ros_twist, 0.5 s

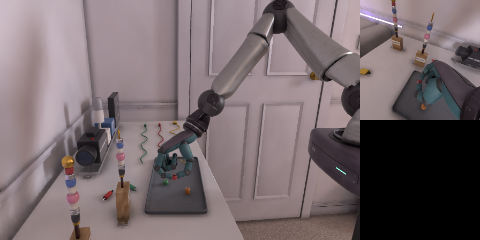R 525 5 71, -5 42 -91, 99 11 0, 2, tips 18 34 106, 18 58 108, 7 44 67, -10 41 60, -22 40 54. Base. Camera 507 572 401, 1 -96 -28, -100 -1 0

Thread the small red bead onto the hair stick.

twist: {linear: {x: 0.108, y: 0.022, z: 0.197}, angular: {x: -0.01, y: 0.00, z: 0.18}}
gripper: {position: 0.000}
thumb: {thumb_x: 0.000, thumb_y: 0.000, thumb_z: 0.000}
index: {index_x: 0.000, index_y: 0.000, index_z: 0.000}
middle: {middle_x: 0.000, middle_y: 0.000, middle_z: 0.000}
ring: {ring_x: 0.000, ring_y: 0.000, ring_z: 0.000}
little: {little_x: 0.000, little_y: 0.000, little_z: 0.000}
cmd_vel: {linear: {x: 0.000, y: 0.000}, angular: {z: 0.000}}
